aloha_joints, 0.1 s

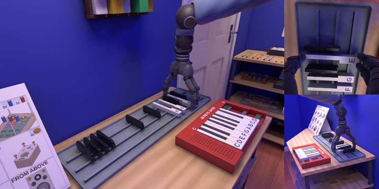R joints 111 33 -127 82 -67 21 -45, 898 -310 44, 0 0 -100, -100 -4 0, 139, tips 0 -82 176, 15 80 178, -15 80 178. Torso joints 577. Base. Camera 442 356 438, 66 -61 -43, -69 -72 -3
[1.944, 0.571, -2.216, 1.432, -1.174, 0.362, -0.777, 0.92, 0.000, -0.082, 0.176, 0.015, 0.080, 0.178, -0.015, 0.080, 0.178, 0.577, 0.000, 0.000, 0.000]

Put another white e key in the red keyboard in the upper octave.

[1.941, 0.569, -2.216, 1.431, -1.175, 0.359, -0.772, 0.91, 0.000, -0.080, 0.179, 0.015, 0.080, 0.180, -0.015, 0.080, 0.180, 0.577, 0.000, 0.000, -0.001]
